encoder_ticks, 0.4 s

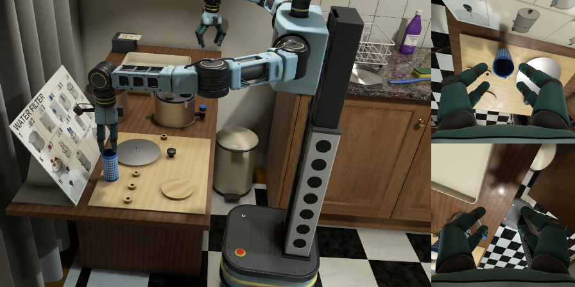R joints 88 78 -77 126 -84 99 19, 379 -296 1041, 1 0 -100, -87 -49 -1, 55, tips 18 -36 131, 19 36 131, -19 36 131, -19 -36 131. L joints 88 43 -95 48 -87 85 -70, 594 408 945, 0 0 -100, 27 -96 0, 49, tips 19 33 131, 19 -33 131, -19 -33 131, -19 33 131. Torso joints 715. Base. Camera 193 1479 1681, 6 -84 -54, -99 -12 7
3053,2940,1177,3478,1097,3179,2261,55,18,-36,131,19,36,131,-19,36,131,-19,-36,131,3050,2541,972,2594,1056,3013,1255,49,19,33,131,19,-33,131,-19,-33,131,-19,33,131,715,0,0,2048

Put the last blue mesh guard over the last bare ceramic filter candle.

3053,2941,1177,3478,1097,3179,2261,56,18,-35,131,19,36,131,-19,36,131,-19,-36,131,3004,2525,971,2566,1057,2967,1243,49,19,33,131,19,-33,131,-19,-33,131,-19,33,131,715,0,0,2048
